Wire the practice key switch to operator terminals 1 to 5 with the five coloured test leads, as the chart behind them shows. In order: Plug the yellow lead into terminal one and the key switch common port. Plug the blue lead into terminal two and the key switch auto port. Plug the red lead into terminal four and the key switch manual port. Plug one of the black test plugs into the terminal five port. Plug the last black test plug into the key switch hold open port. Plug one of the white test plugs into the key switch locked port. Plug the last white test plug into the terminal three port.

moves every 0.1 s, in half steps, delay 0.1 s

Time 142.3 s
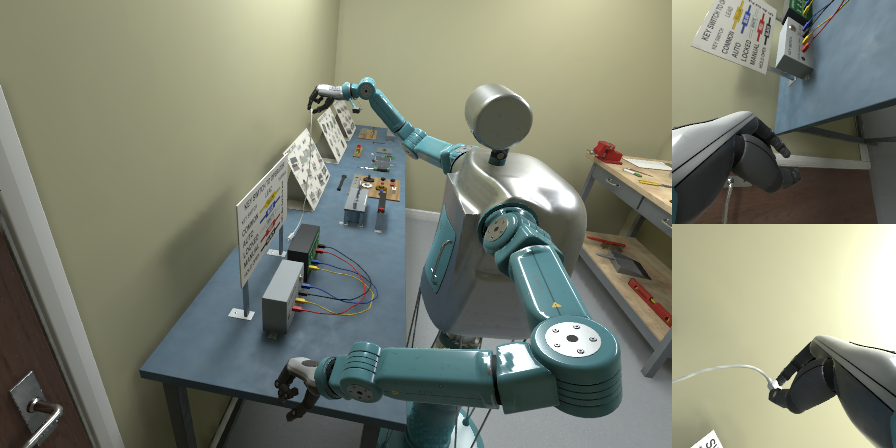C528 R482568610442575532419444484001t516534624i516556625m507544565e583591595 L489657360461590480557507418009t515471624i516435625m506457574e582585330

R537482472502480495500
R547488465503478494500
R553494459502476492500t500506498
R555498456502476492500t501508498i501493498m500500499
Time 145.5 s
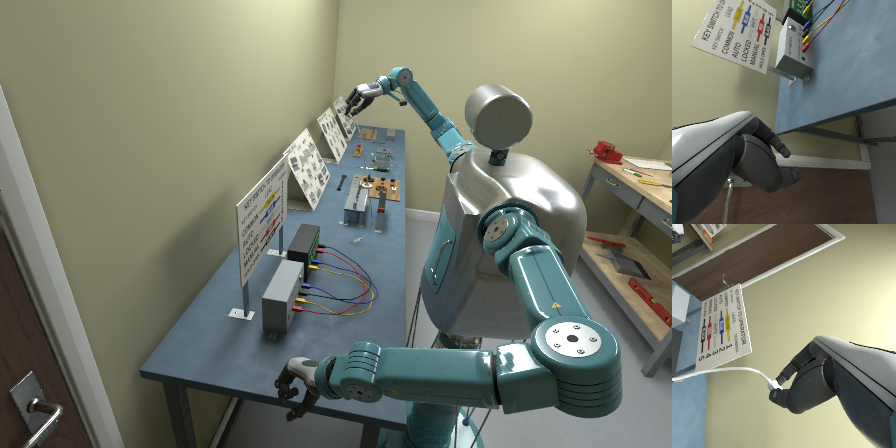C528 R516565582445583508431459440001t515535624i516557626m507544565e611581599 L489657360461590480557507418009t515471624i516435625m506457574e582585330

hold
hold
hold
hold
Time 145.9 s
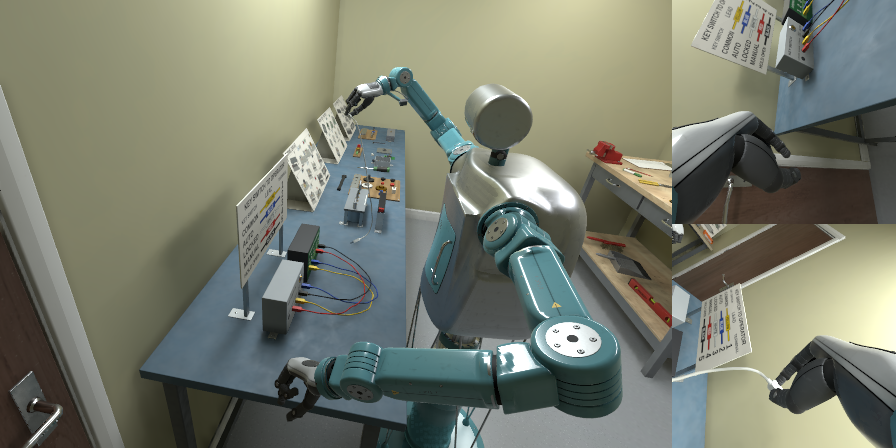C528 R516565582445583508431459440001t515535624i516557626m507544565e611581599 L489657360461590480557507418009t515471624i516435625m506457574e582585330

hold
hold
hold
hold
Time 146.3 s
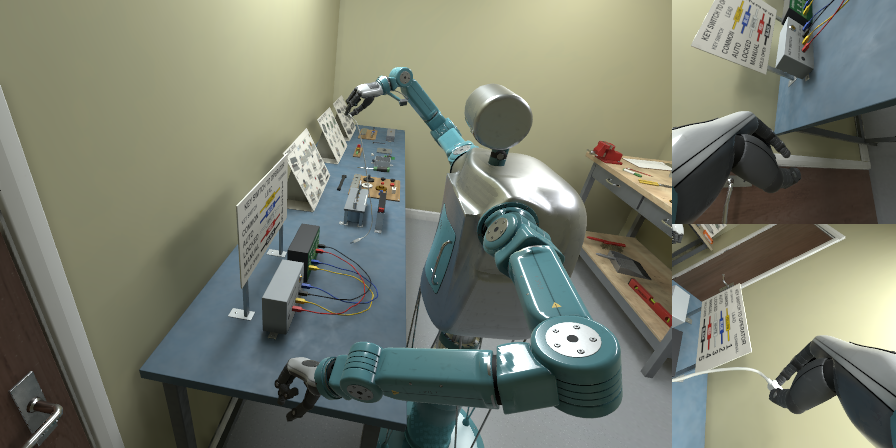C528 R516565582445583508431459440001t515535624i516557626m507544565e611581599 L489657360461590480557507418009t515471624i516435625m506457574e582585330

hold
hold
hold
hold
